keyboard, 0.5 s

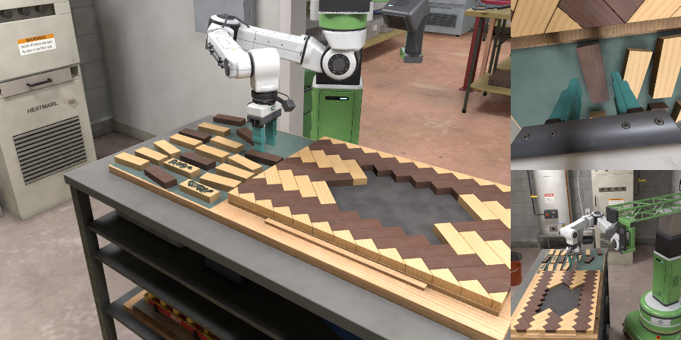R 17 538 1222, 0 100 -1, -57 -1 -82, 46. Base. Camera 618, -1 45 89, 100 2 0

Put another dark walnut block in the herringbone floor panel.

> a3 f3 w4 q1
